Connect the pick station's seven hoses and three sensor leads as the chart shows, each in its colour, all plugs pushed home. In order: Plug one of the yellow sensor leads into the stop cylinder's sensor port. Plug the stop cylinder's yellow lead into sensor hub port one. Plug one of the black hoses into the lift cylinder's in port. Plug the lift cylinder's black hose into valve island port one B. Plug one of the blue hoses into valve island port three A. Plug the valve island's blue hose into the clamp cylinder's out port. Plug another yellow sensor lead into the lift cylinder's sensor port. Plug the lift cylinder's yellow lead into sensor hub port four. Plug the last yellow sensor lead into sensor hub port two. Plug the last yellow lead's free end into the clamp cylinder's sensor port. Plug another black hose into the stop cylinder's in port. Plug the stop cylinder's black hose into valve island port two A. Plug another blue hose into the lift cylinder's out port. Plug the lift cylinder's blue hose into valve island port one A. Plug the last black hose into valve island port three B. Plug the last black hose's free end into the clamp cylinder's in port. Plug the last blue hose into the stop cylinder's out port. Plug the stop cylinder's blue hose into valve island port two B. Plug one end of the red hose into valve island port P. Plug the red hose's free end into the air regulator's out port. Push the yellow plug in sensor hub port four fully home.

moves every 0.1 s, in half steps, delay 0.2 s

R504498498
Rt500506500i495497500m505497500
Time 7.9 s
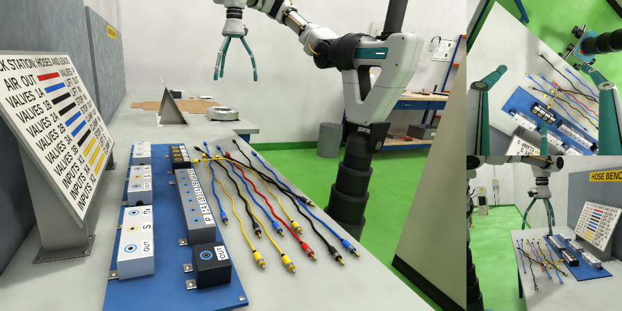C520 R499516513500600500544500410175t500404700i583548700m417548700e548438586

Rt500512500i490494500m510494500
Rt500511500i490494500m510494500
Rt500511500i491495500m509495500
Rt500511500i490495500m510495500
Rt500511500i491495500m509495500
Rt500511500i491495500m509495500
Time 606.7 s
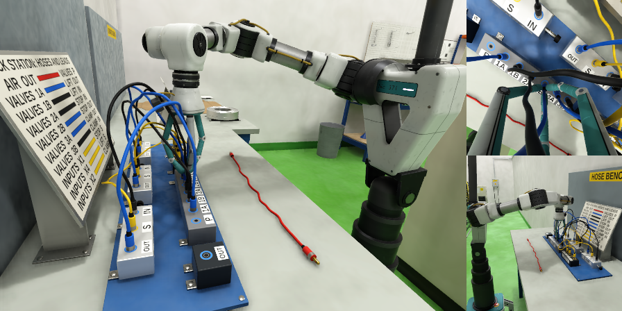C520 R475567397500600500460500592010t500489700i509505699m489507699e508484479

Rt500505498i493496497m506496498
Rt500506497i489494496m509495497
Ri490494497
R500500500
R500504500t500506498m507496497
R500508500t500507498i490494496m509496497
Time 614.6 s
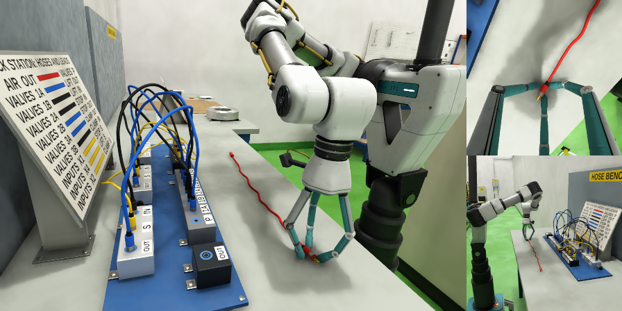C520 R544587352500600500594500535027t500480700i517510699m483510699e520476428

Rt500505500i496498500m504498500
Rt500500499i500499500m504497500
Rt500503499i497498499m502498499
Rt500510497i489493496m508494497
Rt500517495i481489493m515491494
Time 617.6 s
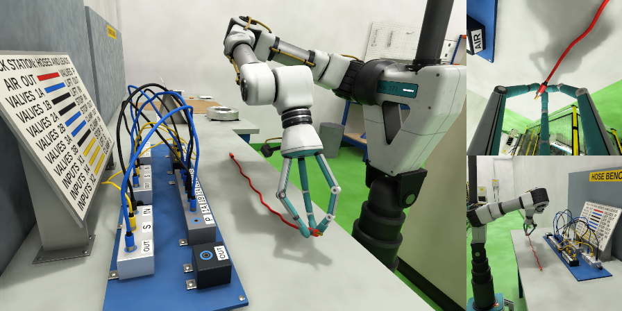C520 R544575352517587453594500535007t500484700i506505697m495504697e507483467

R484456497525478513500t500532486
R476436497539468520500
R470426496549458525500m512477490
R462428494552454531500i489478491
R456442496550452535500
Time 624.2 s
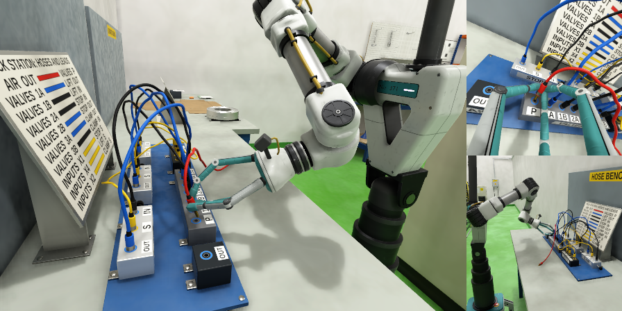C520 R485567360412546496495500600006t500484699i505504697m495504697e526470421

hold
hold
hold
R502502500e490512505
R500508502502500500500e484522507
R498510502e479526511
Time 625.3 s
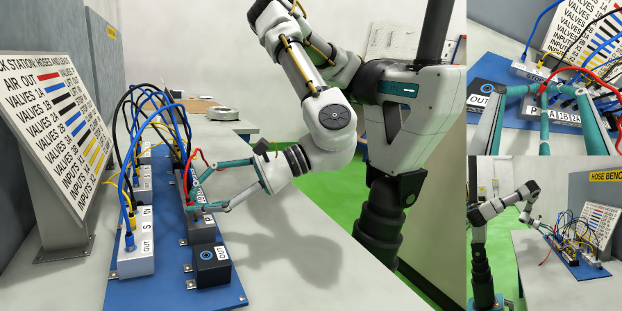C520 R484569360412547496495499600006t500484699i505504697m495504697e523474423

hold
R502502500
R500504500502498498500
R500506500
R498504500
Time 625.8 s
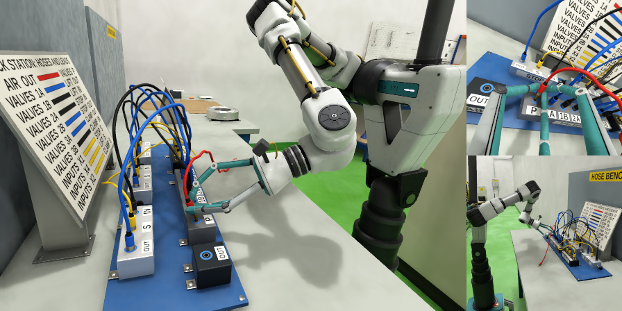C520 R484570360412547496495499600006t500484699i505504697m495504697e523475423

R500502500500500500500
R500502500
R502502500
hold
R504502500
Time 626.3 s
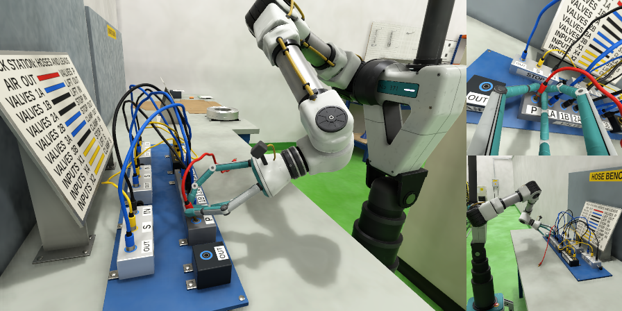C520 R484571360412547496495498600006t500484699i505504697m495504697e522475423

R504504500
hold
hold
R504502498
Ri492479493m508479493
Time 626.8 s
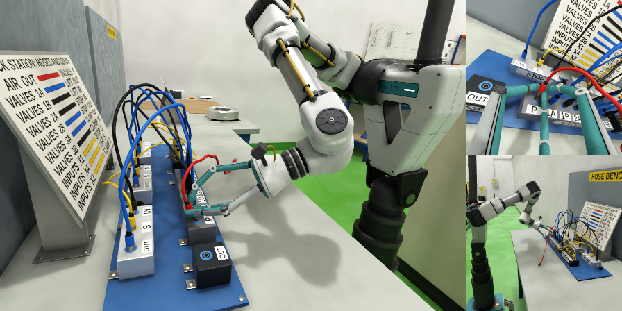C520 R484571361412547496495499600006t500484699i505504697m496504697e522476423

R508502498t500531487i494481494m505481494
R514500501502500498500t500528488i496483495m504483495
R520500501t500527490i496484496m503484496
R522500501500500496500t500526490i497485496m502485496
R520502501t500525491i497486496m501486497
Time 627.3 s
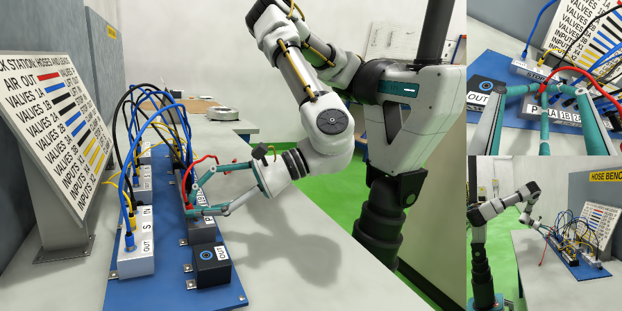C520 R484571361412547496495499600006t500483699i506504697m496504697e522476423

hold
Rt500524491i498487497m501486497
Rm501487497
hold
hold
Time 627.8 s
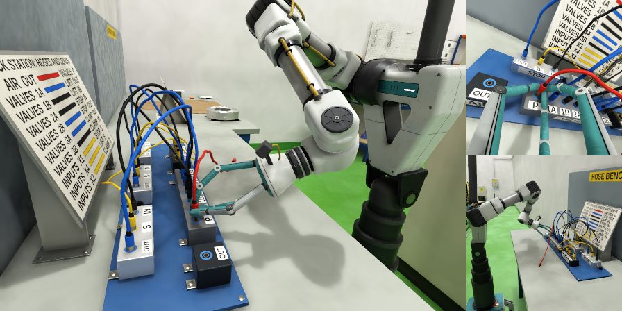C520 R486571361412548496495499600007t500483699i506504697m495504697e523475423

Rt500523492
Rt500526490i496486496m503485496
R508504498502500492500t500534486i487480491m512480491
R508504498503500486500i486479490m513479490
R506506498503500480500m512479490
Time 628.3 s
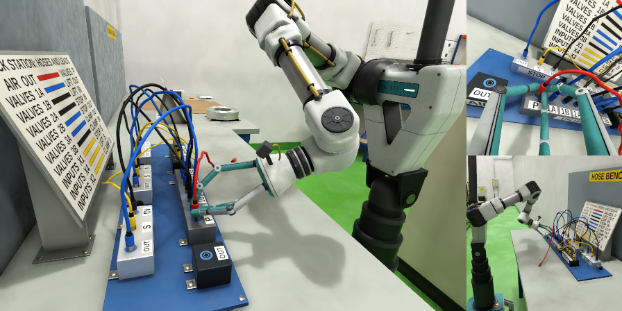C520 R486571361412548496495499600007t500483699i506504697m495504697e523475423

R506506500503500476500i488479491
R508508500503498476500m510478491
R508506500503498476500i489479492
R508504498501498480500
Rt500534485i490479492m509478491
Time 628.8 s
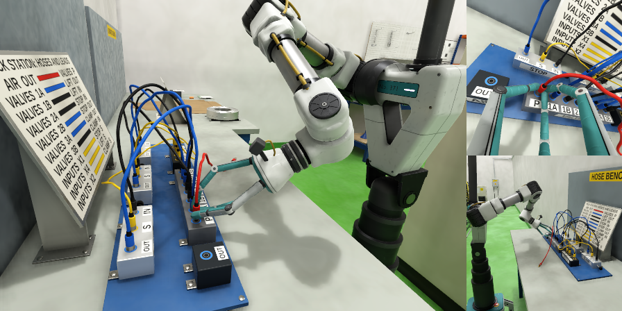C520 R487572361417556497496499600006t500483699i505503697m496503697e520475428

hold
R510506501502500496500
hold
hold
R510500501t500521493i492490496m505487496
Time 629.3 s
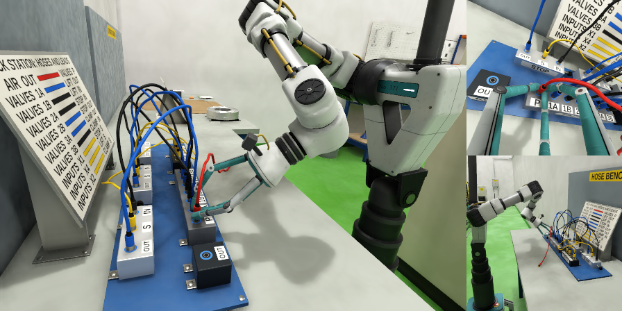C520 R487573361423563497495499600006t500484699i506503697m496504697e518475431

R508494498502500496500t500504499i499498499m501498499
R504484496503500482500t500499500i501500500m499500500
R498470492502500466500t500499500i501500500m499501500
R491458489501500446500i501500500m499500500
R485454489502500430500
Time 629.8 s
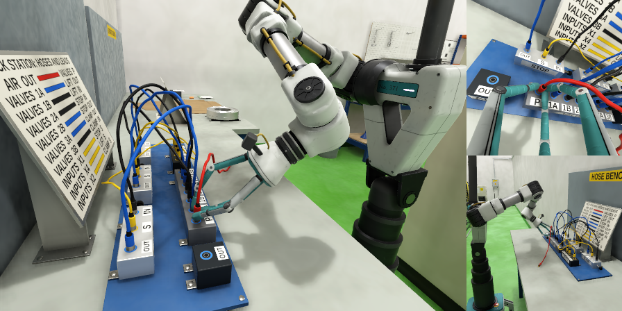C520 R487572361424565498495498600009t500482699i507504698m495505697e518475432

R480464491502500420500t500500499i501498499
R480476493503500416500t500500499
R480486493502500422500t500502500
R484492495502498432500t500503500
R488496495501498444500i502497500
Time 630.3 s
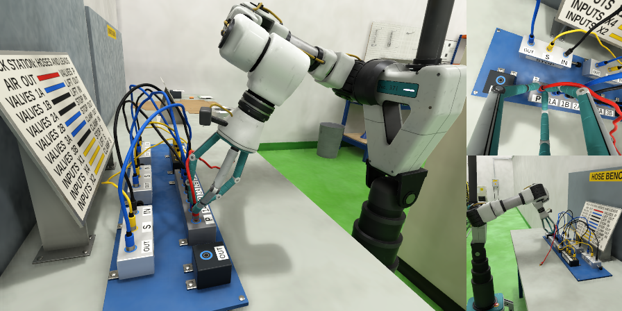C520 R487568360455589500496498600010t500481699i507505697m494505697e511480446

R490498497500498456500
R494498498502500472500
R498500496501500486500
Ri503496500
hold
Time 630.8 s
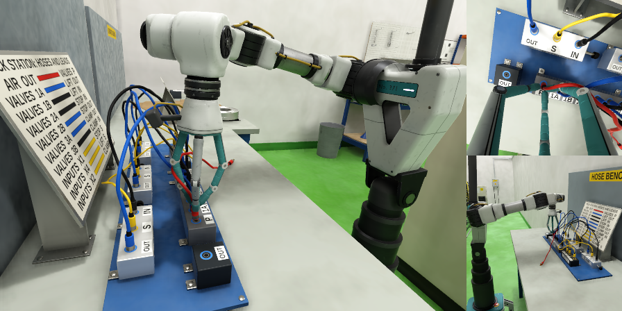C520 R486567359498600500495500600009t500484699i507505697m494505697e508491446

Ri503495499
R502502498i503494499
hold
hold
R498504494i502494500
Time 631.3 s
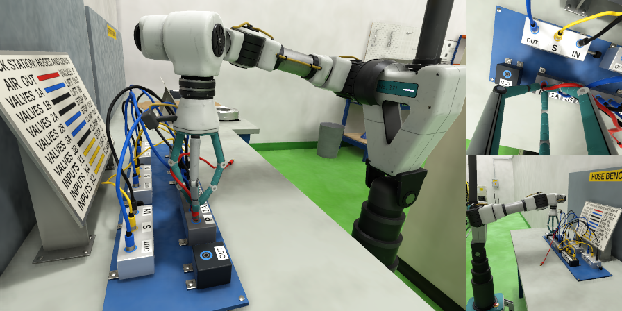C520 R486567359500600500495500600009t500484699i508506697m494505697e508491445

R496506492t500501501i506500502m498500502
Rt500503501i506502502m499499502
Rt500503501i505502502m501499502
Rt500505500m499500500
Rt500505500
Rt500505500
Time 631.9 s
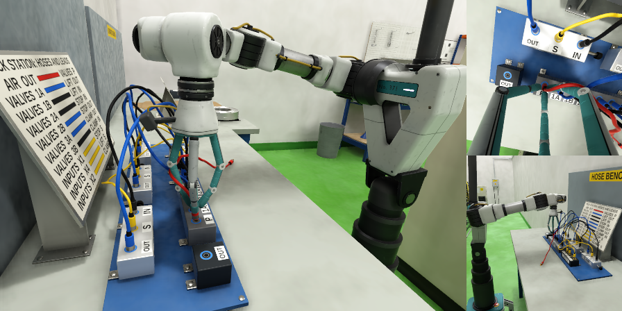C520 R486567358500600500495500600010t500487700i509508698m492505700e508492444

Rt500501500i502498501m501499500
Rt500507497i493493497m510494496
R502504500i493492497
R504504500
R506504502
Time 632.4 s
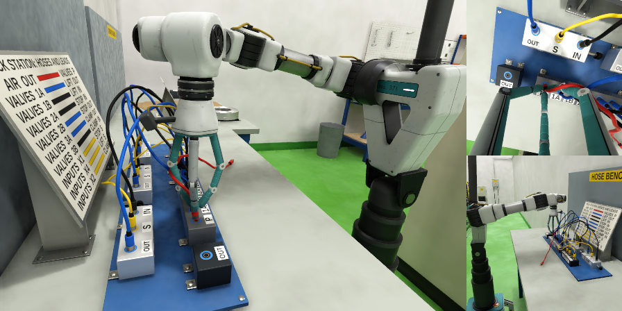C520 R486567358500600500495500600007t500492699i509509699m492505699e508492444

R506508502
R506512502
R504514500
hold
hold
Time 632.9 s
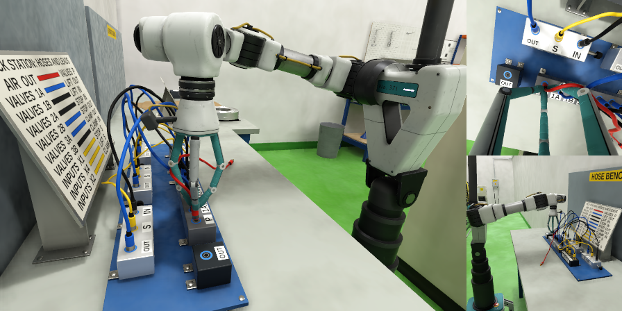C520 R486567359500600500495500600004t500493698i509508699m495502698e508492445

R504512500
R508512500
R512512501
R512514499
hold
hold
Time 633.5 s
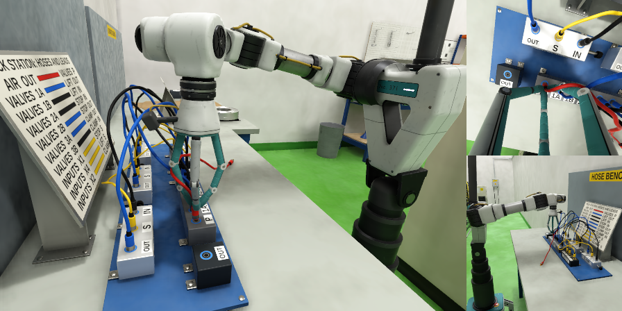C520 R487567359500600500495500600003t500493698i509508699m495502697e508492445

hold
R510512501
R512512501
R510516501
R508518500
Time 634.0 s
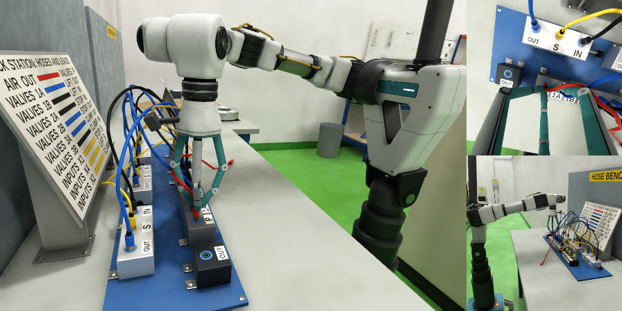C520 R487568359500600500495500600003t500493698i510508698m496502697e508492445

R508522498
R508524498
R506526498
R506528500
R506532500
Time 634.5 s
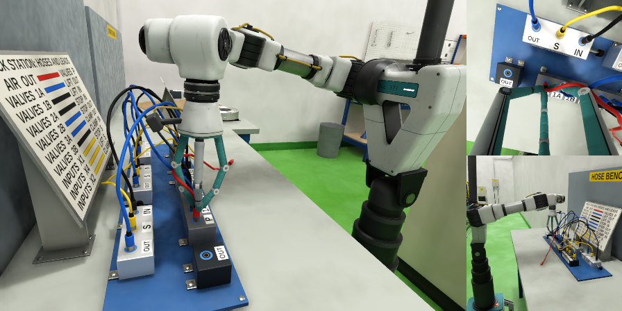C520 R488568359499600500495500600003t500493698i510508698m496502697e508492446

R506528498
hold
hold
hold
hold
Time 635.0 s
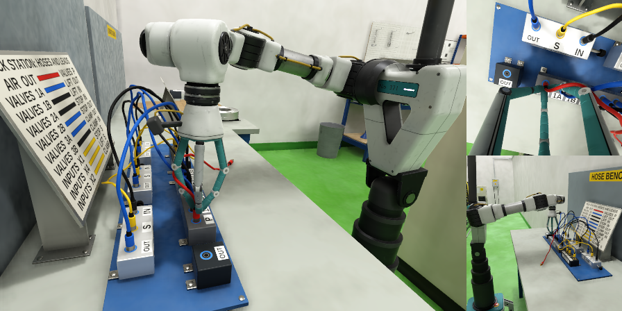C520 R488569359499600500495500600003t500493698i510509698m497502697e508493445

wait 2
R506514500i493493499
R508506500502500502500t500499500i497496500m498501501
R512502501499500522500t500489501i505500501m489506502
R520500501497500548500t500484501i510503501m484509502
R532498500496500578500t500486501i511504502m487508502
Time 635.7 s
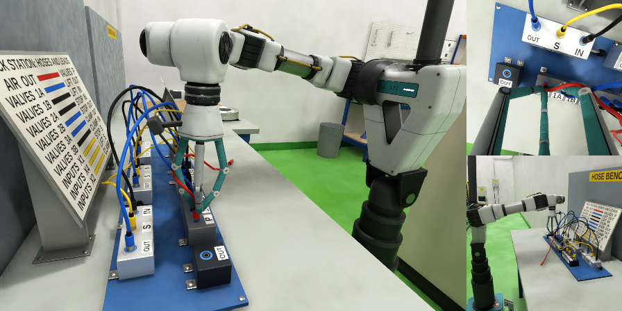C520 R488569359498600500495500600005t500492698i510509698m495503697e508492445

R538498502495500602500t500494501i510503502
R542498502494500616500t500499500i508503501
R542498502492498616500m499500500e583410380
R544486500493498586500
R550470499495498550500t500497500i501501500m497502500
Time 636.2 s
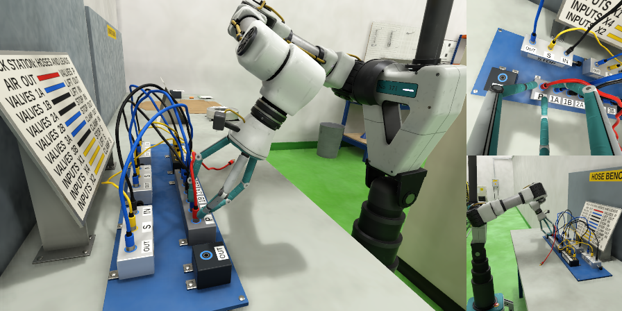C520 R490569359443582499496499600035t500476700i523513700m480512700e513477443

R560454501t500491500i504503500m492504500
R574442504500500504500t500490500i505504500m491505500
R588430505500500494500
R598418505503500482500
R602406505504500466500
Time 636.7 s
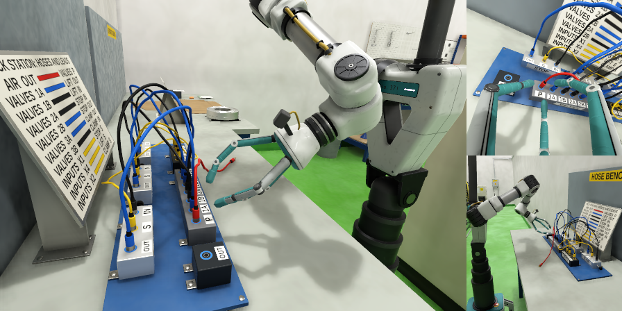C520 R500560359421562496495500600053t500467699i528517700m472516700e524466429

R598400511504500454500t500503500i497498500m503498500
R566422534504492458500t500508500i492495500m508496500
R529454564504480466500t500512500i489493500m511494500
R494482604504466472500t500512500i490494500m510494500
R477496635505456474500t500509497i488493496m512493496e442530717
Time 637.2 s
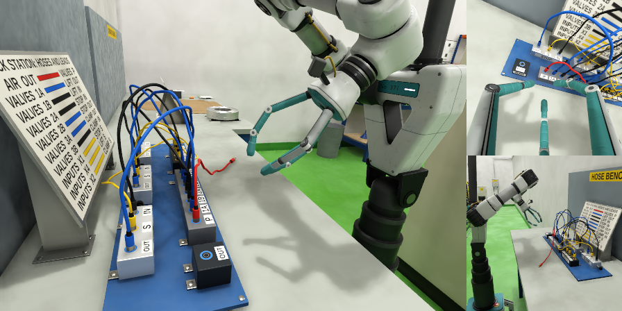C520 R518544362437578496493500600043t500472699i524514700m476514700e525458437

R470500657507450472500t500501500i498499500m501499500e455548748
R469502665509448472500t500505499i493496498m507496498e476566757
R467502664511448473500t500517495i480488492m520489492e498582752
R467504660513446475500t500499501i501501501m499501501
R468502656517446475500t500492503i511506504m490506504
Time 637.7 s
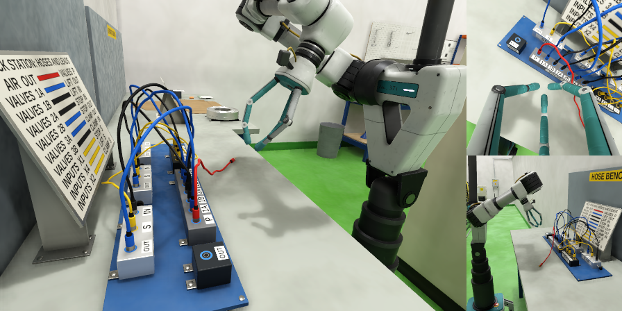C520 R515544386454587484466500594020t500482698i513508698m486508698e516463479

R470504655519446477500
R468502654519446477500
R468506654521446479500e569576638
R470518651523446481500e568566616
R472534645523448483500e563558592
